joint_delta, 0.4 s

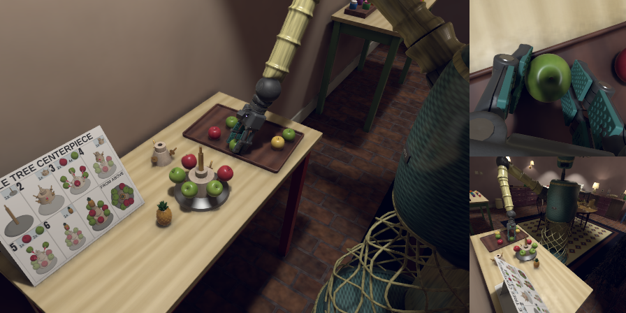R joints 130 30 13 122 36 11 87, 686 -217 37, 38 27 -88, 60 -80 1, 44. Torso joints 633. Camera 514 808 866, 13 -75 -65, -98 -20 3

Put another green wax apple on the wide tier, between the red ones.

R540488485510526474508492
